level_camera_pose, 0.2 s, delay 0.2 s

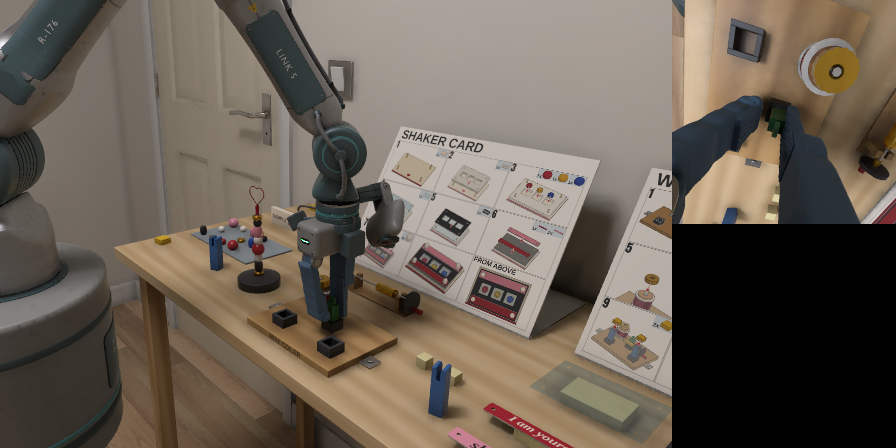R 7 401 777, 0 100 0, 75 0 67, 24. Base. Camera 1245, 1 32 95, 100 -2 0
R502600444500600500575500567024 B500500500

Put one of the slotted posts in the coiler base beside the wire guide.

R505588441501600500574500568034
